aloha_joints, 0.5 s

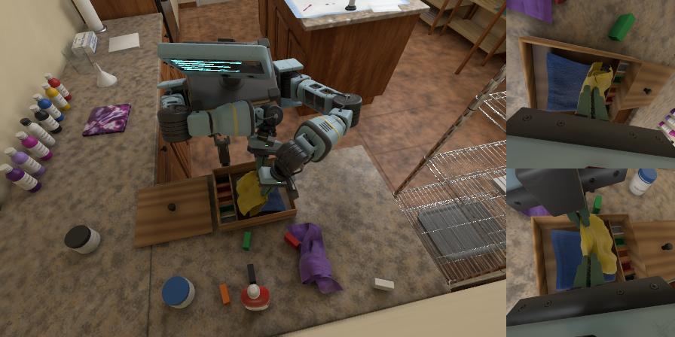R joints 147 -3 -96 100 84 -104 91, 466 34 1038, 57 -31 -76, -1 -93 37, 3. L joints 136 24 -91 82 117 -80 58, 548 34 1034, -4 -37 -93, 0 -93 37, 4. Torso joints 363. Base. Camera 949 -45 1763, -57 7 -82, 19 98 -5
[2.380, 0.411, -1.593, 1.432, 2.049, -1.390, 1.019, 0.03, 2.572, -0.048, -1.674, 1.744, 1.466, -1.811, 1.594, 0.03, 0.363, 0.000, 0.000, 0.000]

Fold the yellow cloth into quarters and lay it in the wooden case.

[2.343, 0.487, -1.613, 1.499, 2.010, -1.371, 0.996, 0.02, 2.534, -0.135, -1.715, 1.674, 1.440, -1.770, 1.629, 0.02, 0.362, 0.000, 0.000, 0.000]
